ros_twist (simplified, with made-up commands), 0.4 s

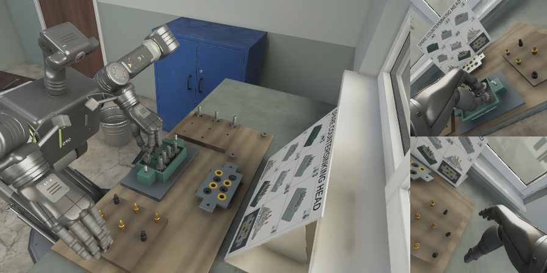R 550 -354 165, 0 0 -100, 100 -1 0, 96, tips 15 -12 123, 21 106 124, 4 106 125, -13 107 122, -28 104 102. L 481 -44 111, 2 -1 -100, -100 1 -2, 4, tips 14 -35 124, 24 -54 126, 7 -55 125, -10 -41 61, -21 -40 56. Base. Camera 875 -550 633, -31 74 -60, 91 42 5

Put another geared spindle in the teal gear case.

right_twist: {linear: {x: 0.000, y: 0.000, z: 0.000}, angular: {x: 0.00, y: 0.00, z: 0.00}}
right_gripper: {position: 0.096}
right_thumb: {thumb_x: 0.000, thumb_y: 0.000, thumb_z: 0.000}
right_index: {index_x: 0.000, index_y: 0.000, index_z: 0.000}
right_middle: {middle_x: 0.000, middle_y: 0.000, middle_z: 0.000}
right_ring: {ring_x: 0.000, ring_y: 0.000, ring_z: 0.000}
right_little: {little_x: 0.000, little_y: 0.000, little_z: 0.000}
left_twist: {linear: {x: -0.002, y: 0.000, z: -0.036}, angular: {x: 0.00, y: -0.03, z: 0.00}}
left_gripper: {position: 0.000}
left_thumb: {thumb_x: 0.000, thumb_y: 0.000, thumb_z: 0.000}
left_index: {index_x: 0.000, index_y: 0.000, index_z: 0.000}
left_middle: {middle_x: 0.000, middle_y: 0.000, middle_z: 0.000}
left_ring: {ring_x: 0.000, ring_y: 0.000, ring_z: 0.000}
left_little: {little_x: 0.000, little_y: 0.000, little_z: 0.000}
cmd_vel: {linear: {x: 0.000, y: 0.000}, angular: {z: 0.000}}
